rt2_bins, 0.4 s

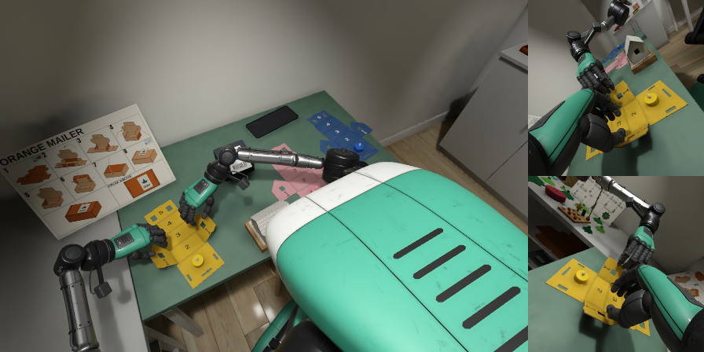R 524 -2 87, -2 27 -96, 13 96 26, 23, tips 15 31 123, 21 69 125, 4 69 125, -13 70 122, -28 72 109. L 542 147 87, -3 -26 -96, 12 96 -26, 23, tips 15 -31 123, 21 -69 125, 4 -69 125, -12 -70 122, -27 -72 109. Base. Camera 91 170 861, 40 -44 -80, -75 -66 -2

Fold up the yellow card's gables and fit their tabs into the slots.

0 115 99 109 128 128 128 178 128 123 129 128 128 128 128 128 128 128 128 128 128 128 128 121 159 109 128 128 128 177 128 134 130 128 128 128 128 128 128 128 128 128 128 128 128 128 128 128
